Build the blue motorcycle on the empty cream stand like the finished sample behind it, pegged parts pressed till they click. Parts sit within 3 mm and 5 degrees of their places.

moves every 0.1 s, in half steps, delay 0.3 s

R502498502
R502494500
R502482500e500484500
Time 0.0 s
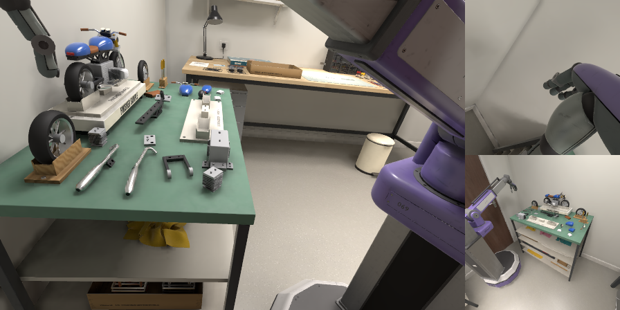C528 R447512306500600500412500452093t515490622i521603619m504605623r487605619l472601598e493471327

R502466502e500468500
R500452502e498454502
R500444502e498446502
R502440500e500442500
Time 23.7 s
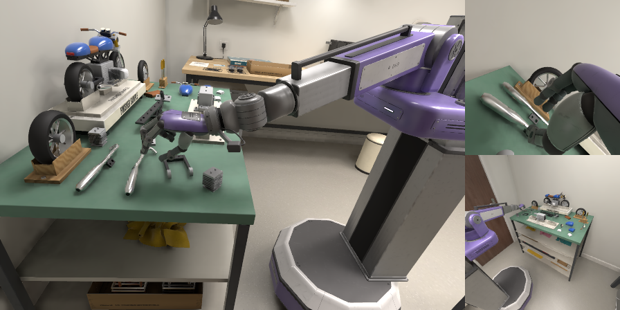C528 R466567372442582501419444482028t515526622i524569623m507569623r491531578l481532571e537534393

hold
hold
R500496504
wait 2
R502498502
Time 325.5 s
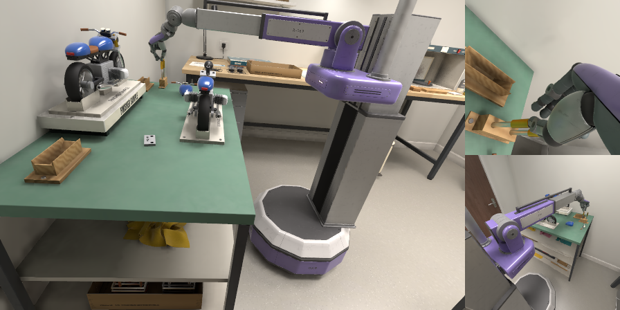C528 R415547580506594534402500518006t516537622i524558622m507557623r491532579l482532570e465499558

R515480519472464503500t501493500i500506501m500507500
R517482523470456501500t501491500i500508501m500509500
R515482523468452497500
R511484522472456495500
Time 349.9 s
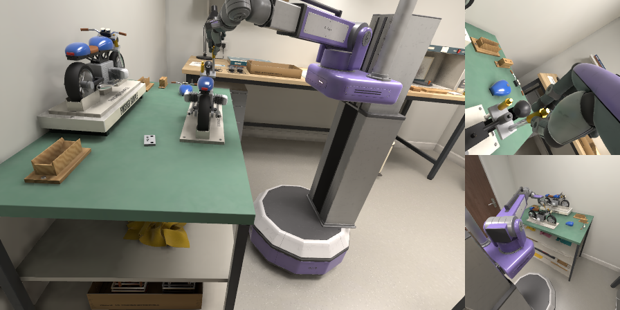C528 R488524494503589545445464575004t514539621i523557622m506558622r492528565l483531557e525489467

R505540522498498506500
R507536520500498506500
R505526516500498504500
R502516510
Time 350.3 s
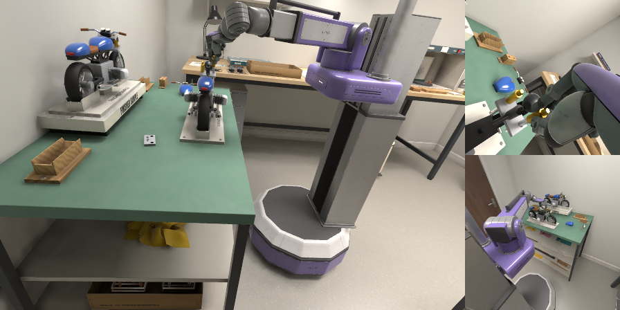C528 R489533498502589545445463575004t514539621i523557622m506558622r492528565l483531557e526496470

R500508506
Rt500510496i499494498m500493497
hold
R502498502
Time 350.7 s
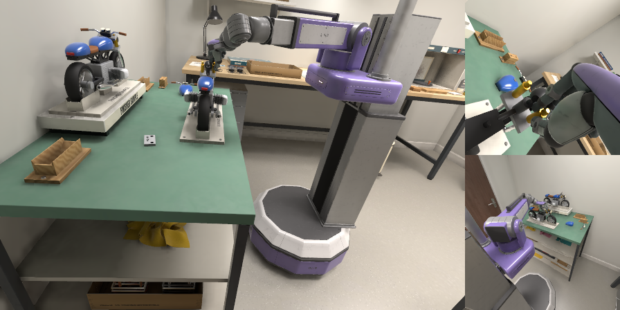C528 R489538501499589545445462575004t514539621i523557622m506558622r492528565l483531557e529502473

hold
Rt500505498i500497499m500497498r500500499
Rt500501500i500501500m499500500r500500499l501500500
Rt500499500m500501500r499500500l500500499
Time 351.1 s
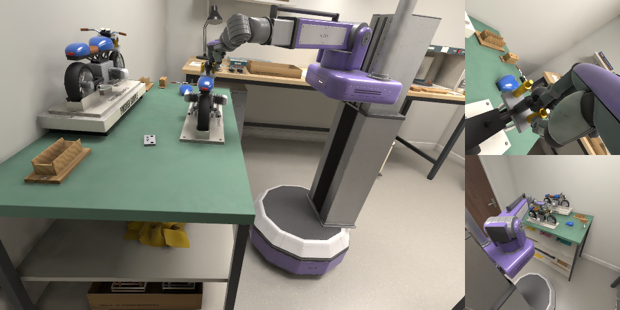C528 R489538501499589545445462575004t514538621i523557622m506558622r492528565l483531557e529502474

Rm500501500r499500500l500500501
Rt500499500i500501500r500500499l500500501
Rt500499500m500501500r501500500l500500501
Rt500498500i500503500m500502500
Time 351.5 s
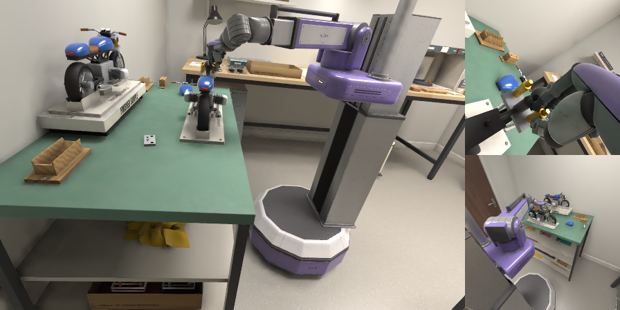C528 R489538501499589545445462575007t514537622i523558622m506559623r492528565l483531556e529502473

Ri500502500m500502500
Rt500498500m500502500r500500501l500500502
Rt501497500i500502501r499501506l500500506
Ri500503501m500501500l500500505
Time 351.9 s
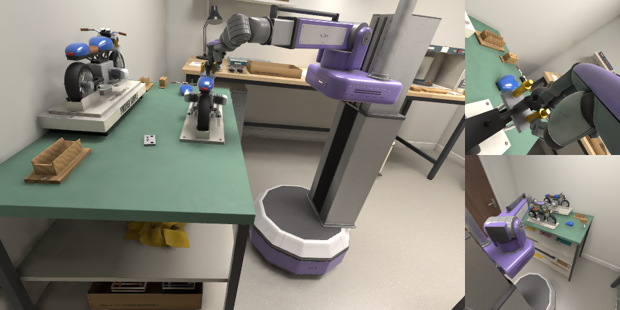C528 R489538501499589545445462575010t514535622i523560622m506561623r492528565l483531557e529502473

Ri500502501m500501500r500500506l500501509
Rr500500505l500501504
Rr500501503
Rr500501503l500501502
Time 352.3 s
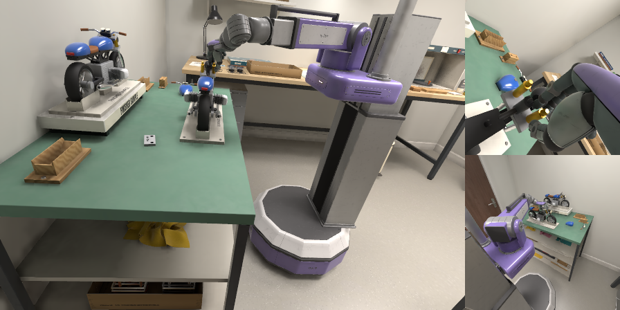C528 R489538501499589545445462575015t515533622i523563623m506563623r492529571l482531562e529502473

R502496502r499502503l500501505
R502480494l500501505
R501464486t500497500i500502500m500502500l500501502
R499458484498496498500t500494500i500506500m500506500l500500502
R498460492498494496500t500491500i500509500m500509500
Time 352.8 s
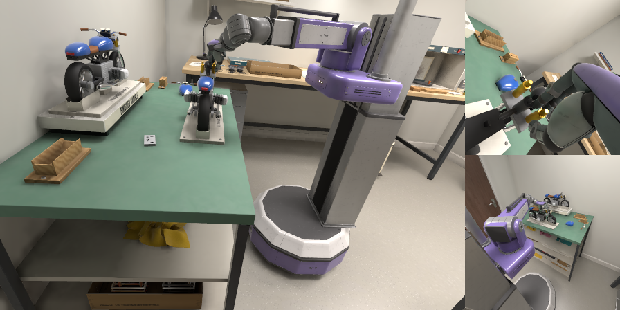C528 R489538501499589545445462575016t515532621i523563623m506563623r491530577l482532568e529502473

R492460508496486490500t500492500
R485456523493478484500
R476454545491464478500
R467454567491452476500
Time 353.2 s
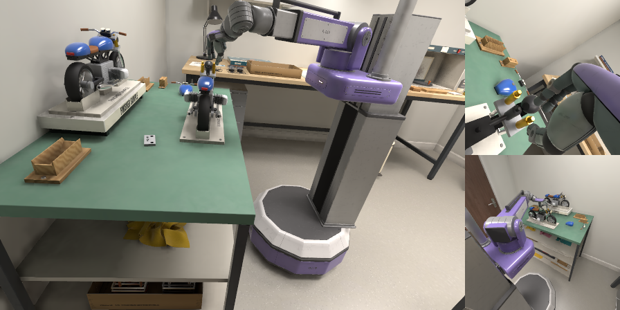C528 R489529498500590544442464573029t515526622i523570623m506570623r491531578l482532570e529495472

R461460586491440478500
R458470596491434480500
R456486602493432484500
R456500606495432486500
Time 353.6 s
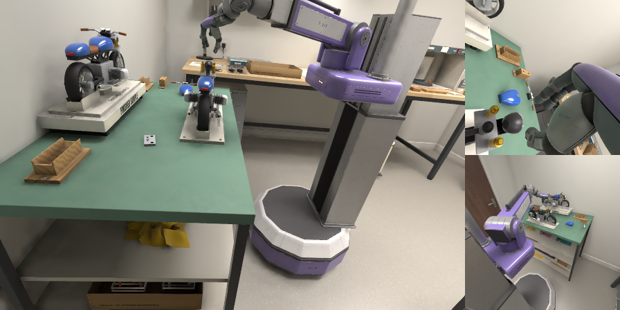C528 R483521508503592539419479555035t515522621i523573623m506573623r491531578l482532570e528484484

R456512610496430488500
R455520612498430490500
R455532612498430492500
R457542612500430492500
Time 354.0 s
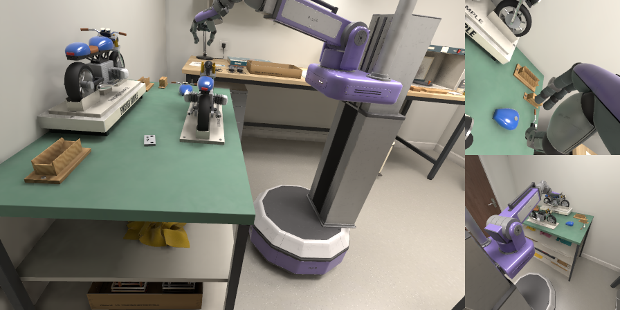C528 R473519528497594535401493511036t515522621i523573623m506573623r491531578l482532570e527478512

R459550612500430492500
R460556606502432492500
R462562602502432490500
R462566598504430490500
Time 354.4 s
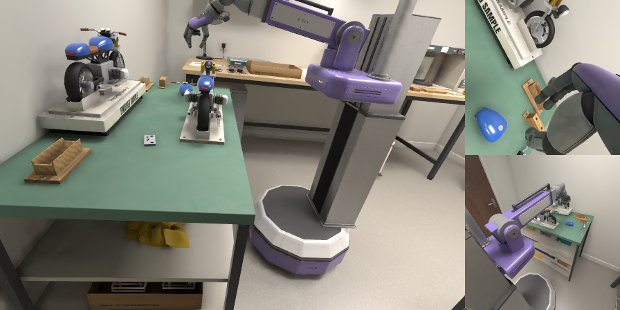C528 R463526550488595530407500462036t515522621i523573623m506573623r491531578l482532570e520480543

R464568594504430490500
R466572589506430488500
R469572583505430486500
R471570577505432486500
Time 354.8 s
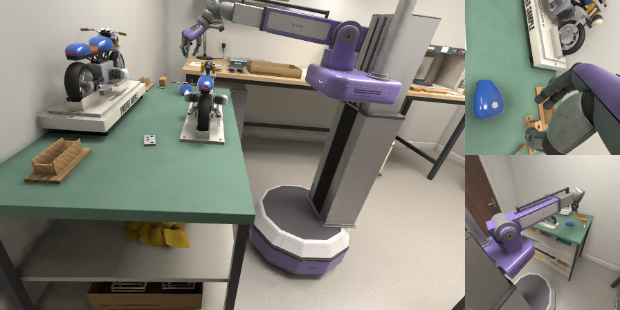C528 R454539570481595524437507423036t515522621i523573623m506573623r491531578l482532570e505489571

R475564569506438488500
R478558559506448490500
R484542543506460492500
R489530528504472494500
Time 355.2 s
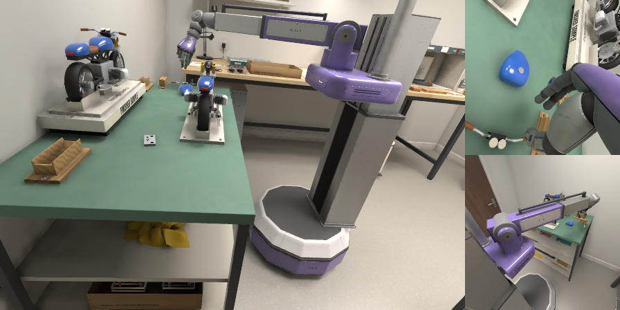C528 R448555587480596517482514403036t515522621i523573623m506573623r491531578l482532570e485500594

R496512512502486496500
R500502504
hold
hold
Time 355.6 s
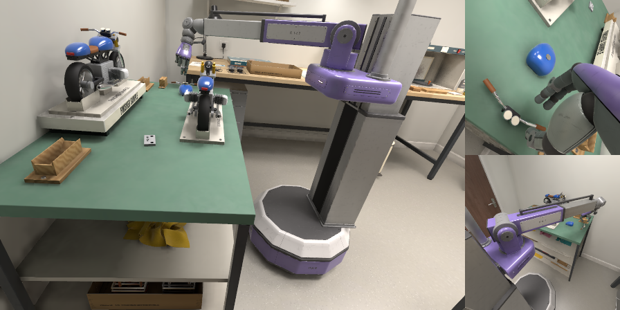C528 R444563595481597515509517402036t515522621i523573623m506573623r491531578l482532570e471507604

hold
hold
R502498498
hold
R504498498
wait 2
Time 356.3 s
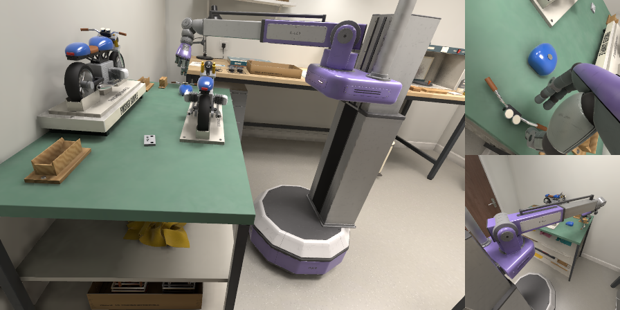C528 R444563595481597515509517402036t515522621i523573623m506573623r491531578l482532570e470508604

hold
R508520500
R514542499
R514556501
R508554502
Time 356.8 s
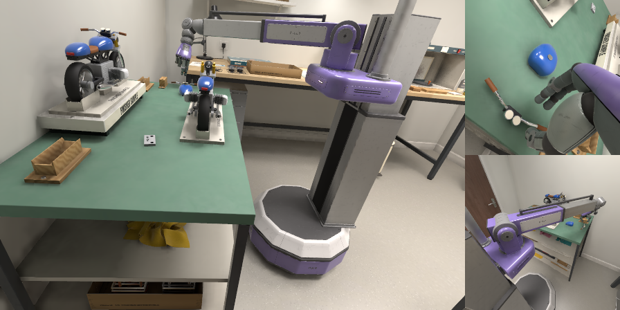C528 R444563595481597515509517402036t515522621i523573623m506573623r491531578l482532570e471508604

R504546504
R500532504t500501500i500498500m500499500
R498518504t500505500i500495500m500496500
R500508502
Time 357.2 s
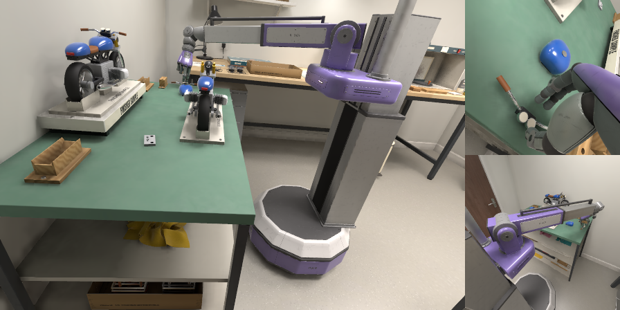C528 R446574595481597515509517402036t515522621i523573623m506573623r491531578l482532570e472517604

Ri500495500m500496500
Rt500503500i500495500m500496500
Rt500503501i500495500m500496501
Ri500494499m500496500
